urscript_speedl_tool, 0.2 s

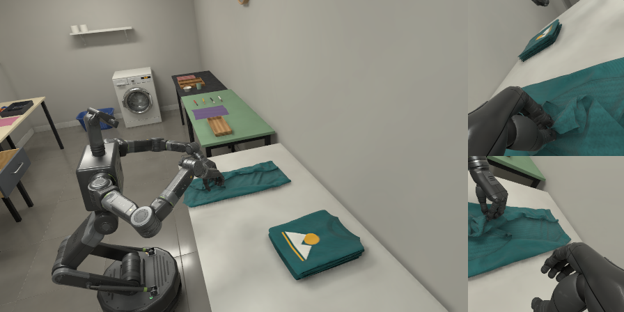R -168 825 1147, 5 100 7, 61 -8 79, 40, tips 15 20 124, 21 74 125, 4 74 125, -13 75 122, -28 77 109. L -216 965 1416, 18 97 -15, -74 23 63, 0, tips 15 -38 126, 22 -52 126, 4 -52 126, -12 -47 122, -28 -49 109. Base. Camera 1817, -4 50 87, 100 7 0

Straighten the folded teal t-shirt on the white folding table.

speedl(in_tool([0.000, 0.000, 0.000, 0.00, 0.00, 0.00]), a=5) # right
rq_move(149) # right
set_thumb([0.000, 0.000, 0.000]) # right
set_index([0.000, 0.000, 0.000]) # right
set_middle([0.000, 0.000, 0.000]) # right
set_ring([0.000, 0.000, 0.000]) # right
set_little([0.000, 0.000, 0.000]) # right
speedl(in_tool([0.002, -0.046, -0.042, -0.46, 0.00, 0.00]), a=5) # left
rq_move(255) # left
set_thumb([0.000, 0.000, 0.000]) # left
set_index([0.000, 0.000, 0.000]) # left
set_middle([0.000, 0.000, 0.000]) # left
set_ring([0.000, 0.000, 0.000]) # left
set_little([0.000, 0.000, 0.000]) # left
set_base([0.000, 0.000, 0.00])
